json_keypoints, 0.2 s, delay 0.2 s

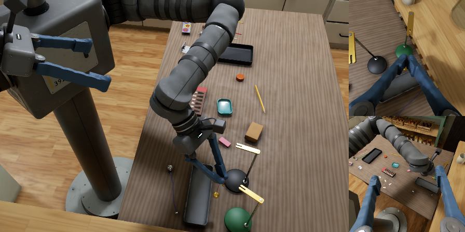R 344 -61 482, 39 76 -52, 91 -41 9, 124. L 620 45 182, 67 0 -74, 0 -100 0, 0. Camera 761 -295 885, -41 46 -79, 76 65 0
{"right": {"points": [297.0, -152.2, 544.0, 278.8, -31.7, 475.3, 409.7, -90.3, 488.8]}, "left": {"points": [540.1, 44.4, 271.2, 620.2, 34.8, 181.9, 620.2, 54.8, 181.9]}}

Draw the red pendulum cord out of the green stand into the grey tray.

{"right": {"points": [297.0, -152.2, 543.9, 278.8, -31.7, 475.2, 409.6, -90.2, 488.7]}, "left": {"points": [540.2, 44.3, 271.2, 620.4, 34.7, 181.8, 620.3, 54.7, 181.8]}}
